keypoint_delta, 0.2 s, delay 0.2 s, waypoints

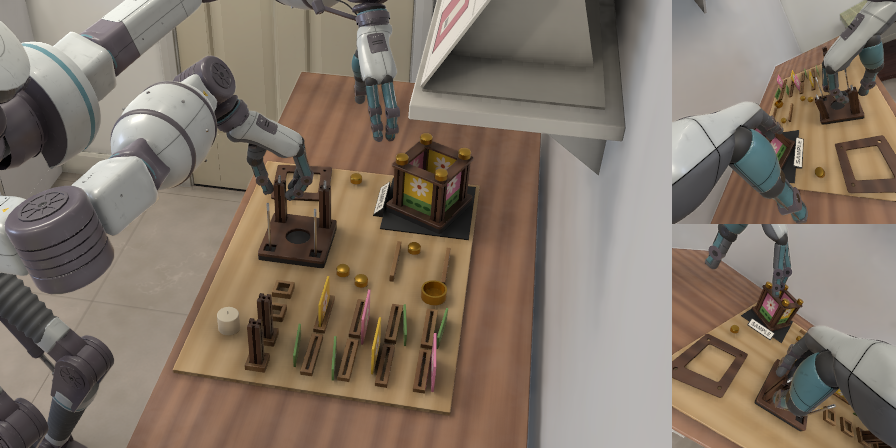R -102 1009 1381, 2 100 2, 99 -2 -14, 24, tips 21 35 153, 33 79 155, 9 79 155. L 71 948 1538, -1 100 -1, -28 1 96, 119, tips 21 14 152, 30 -130 154, 6 -130 154. Base. Camera 1114, 0 62 78, 100 0 0

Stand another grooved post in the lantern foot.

R500490500495499501504499499t500499500i501503500m500503500 L500499500498501500499501500 B500500500
